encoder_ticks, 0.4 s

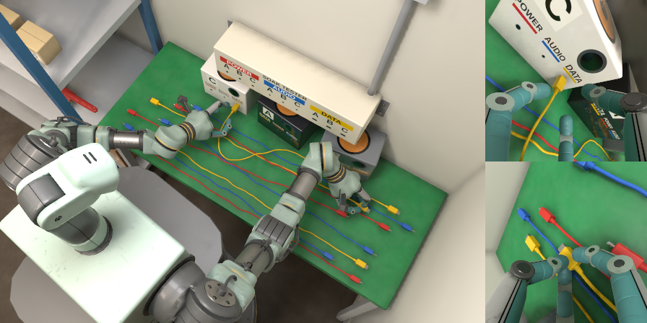R joints 34 -4 -8 49 -9 -102 -55, 570 -301 28, 11 -66 -75, -12 74 -67, 7, tips 0 -5 145, 18 7 146, -9 3 147. L joints 14 37 -55 105 -11 -57 -90, 526 195 87, 88 -8 -47, 47 -3 88, 44, tips 0 30 147, 26 -15 147, -26 -15 147. Torso joints 485. Base. Camera 60 -323 1372, 27 26 -93, 63 -77 -3
2439,2001,1962,2609,1941,888,1427,7,0,-5,145,18,7,146,-9,3,147,2213,2470,1428,3240,1923,1399,1022,44,0,30,147,26,-15,147,-26,-15,147,485,0,0,2048

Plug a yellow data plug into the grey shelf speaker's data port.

2431,1997,1973,2655,1946,855,1413,0,0,-3,144,9,6,143,-1,0,143,2210,2472,1428,3244,1923,1397,1022,44,0,30,147,26,-15,147,-27,-16,147,485,0,0,2048
